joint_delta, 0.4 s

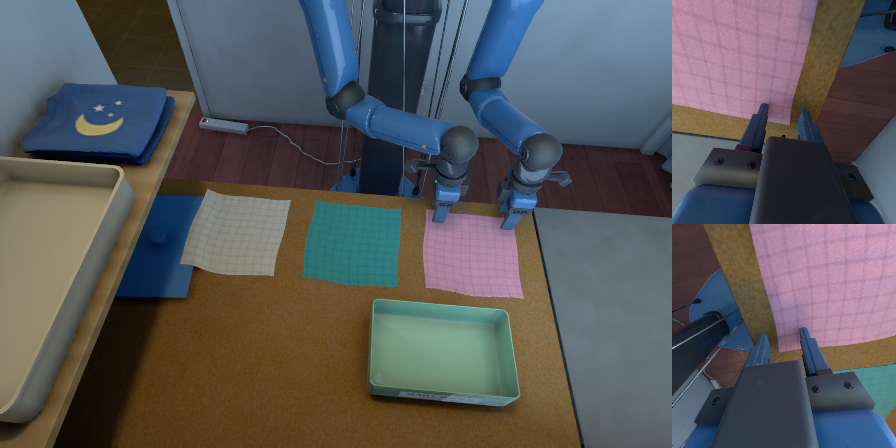R joints -52 10 99 1 -107 -36, 338 118 22, 1 3 -100, 100 -3 1, 44. L joints 13 -13 124 -2 -109 -105, 341 284 21, 2 4 -100, -100 2 -2, 44. Torso joints 661. Base. Camera 968 -92 862, -55 -4 -83, -9 100 2

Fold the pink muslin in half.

R501510457497516498500 L511508463513513494500 B500500500
